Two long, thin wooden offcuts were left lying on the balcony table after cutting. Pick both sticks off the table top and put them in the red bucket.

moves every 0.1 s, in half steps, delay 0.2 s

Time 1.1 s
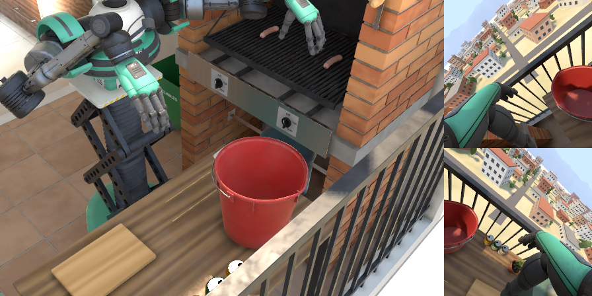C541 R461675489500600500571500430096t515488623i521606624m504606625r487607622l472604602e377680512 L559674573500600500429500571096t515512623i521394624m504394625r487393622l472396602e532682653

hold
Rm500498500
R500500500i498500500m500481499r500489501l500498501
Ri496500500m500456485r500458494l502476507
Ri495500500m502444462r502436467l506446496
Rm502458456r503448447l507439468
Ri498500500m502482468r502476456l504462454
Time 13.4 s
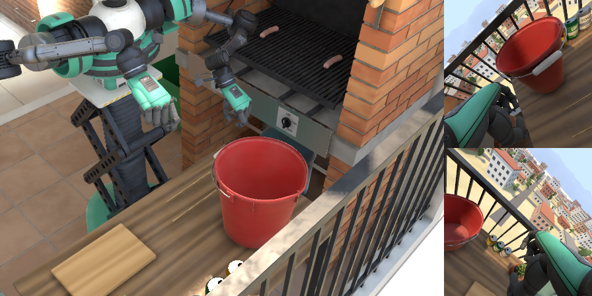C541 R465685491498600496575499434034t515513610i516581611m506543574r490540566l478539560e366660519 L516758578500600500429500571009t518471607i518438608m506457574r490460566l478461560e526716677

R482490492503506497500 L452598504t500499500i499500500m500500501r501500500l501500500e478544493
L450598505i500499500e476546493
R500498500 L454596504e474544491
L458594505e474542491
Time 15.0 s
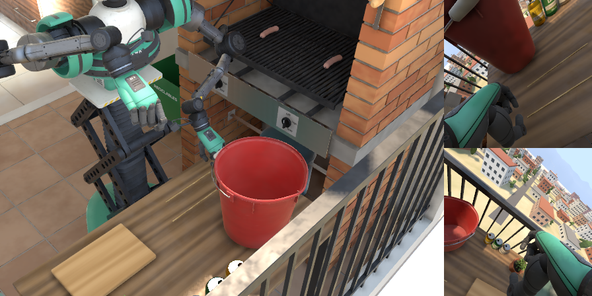C541 R460683488500600500571500430034t515513610i516581611m506543574r490540566l478539560e362661520 L497804579500600500429500571006t518468607i518438607m506457575r491460566l479461559e515736674

L495538495
L498526498
L498518500
L498514502
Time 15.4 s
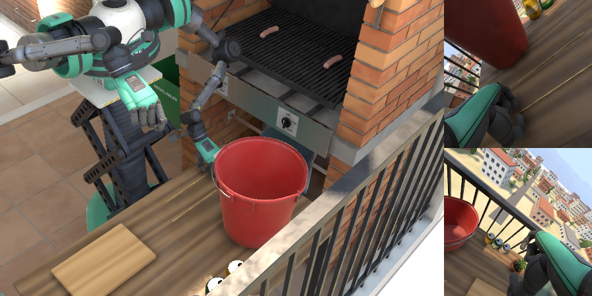C541 R460683488500600500571500430034t515513610i516581611m506543574r490540566l478539560e362661520 L495814578500600500429500571006t518468607i518438607m506457575r491460566l479461559e512741671

L500508502
Li500500501
hold
hold
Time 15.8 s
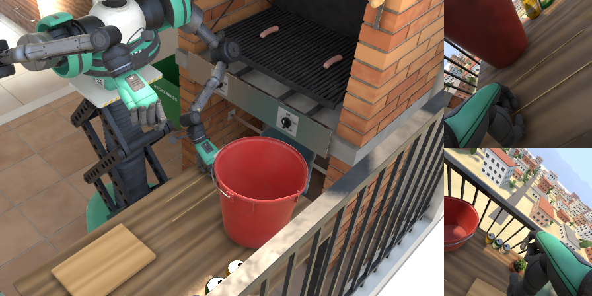C541 R460683488500600500571500430034t515513610i516581611m506543574r490540566l478539560e362661520 L495815578500600499429500571006t517468606i518438607m506457575r491460566l479461559e511741671

Lt500495500i500504501
hold
hold
Li500504501
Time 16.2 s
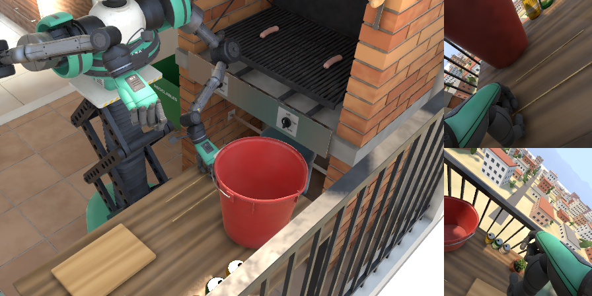C541 R460683488500600500571500430034t515513610i516581611m506543574r490540566l478539560e362661520 L495815577500600499429501570003t517466606i518439607m506457575r491460566l479461559e511741671

Li500504501
hold
Lt500498501i500504501
Li500504501
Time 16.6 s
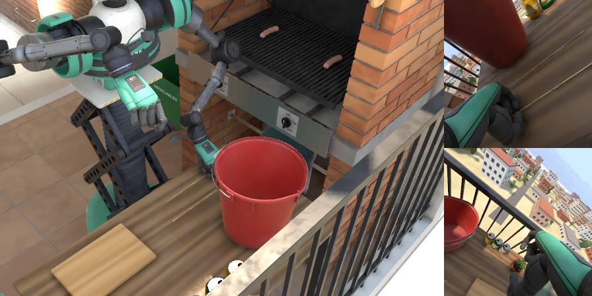C541 R460683488500600500571500430034t515513610i516581611m506543574r490540566l478539560e362661520 L496815577500600499429501570000t517463606i518443607m506457575r491460566l479461559e511741671

Lt500498500
Lt500496500i500504500
hold
Lt500501500i500500501
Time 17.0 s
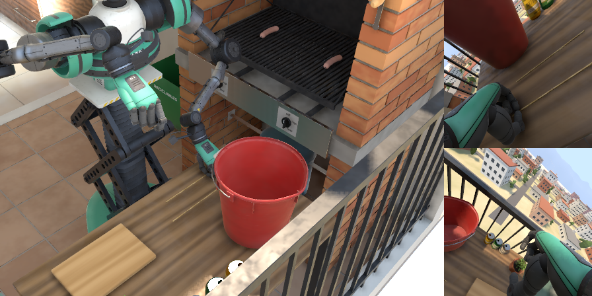C541 R460683488500600500571500430034t515513610i516581611m506543574r490540566l478539560e362661520 L495815577500600499429501570000t517461606i519446607m506457575r491460566l479461559e511741671

Lt500499498i500502499m500500499r499500499l500500499
Lt501498498i501503498m500500497r499500497l500500497
L499502504
L499492504m500500497r500500497e508492498
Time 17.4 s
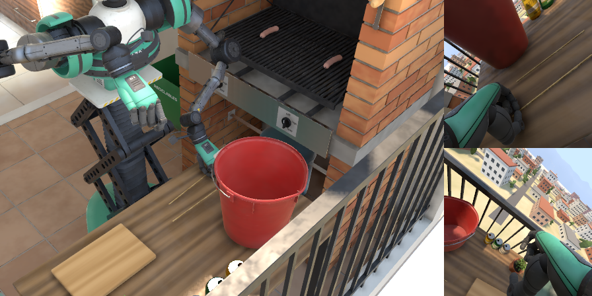C541 R460683488500600500571500430034t515513610i516581611m506543574r490540566l478539560e362661520 L495815577500600499429501570000t517460606i519446607m506457574r490460566l479461559e511741671

L500476502502502500500m500500497r500500497l501499498
L504456499502502498500i500503499m500500497l501499498
L506440499502504498500m500500497r500500497l501499498
L510428500501506496500m500500497r500499497l500500498
